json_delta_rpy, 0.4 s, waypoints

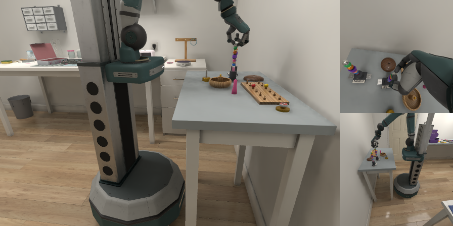R 496 141 957, -13 36 -92, 92 -30 -25, 3, tips 18 33 107, 19 56 109, 7 45 64. Base. Camera 477 -845 1033, -27 88 -39, 96 28 -3

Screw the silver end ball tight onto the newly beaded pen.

{"arm": {"position": {"x": 0.1, "y": 0.0, "z": -0.1}, "rotation": {"roll": 0.0, "pitch": 0.1, "yaw": -0.1}, "grip": 0.00, "thumb": {"thumb_x": 2.0, "thumb_y": 18.0, "thumb_z": -11.0}, "index": {"index_x": 5.0, "index_y": -21.0, "index_z": -17.0}, "middle": {"middle_x": 0.0, "middle_y": 0.0, "middle_z": -1.1}}, "base": {"forward": 0.1, "left": 0.0, "turn_left": 0.0}}
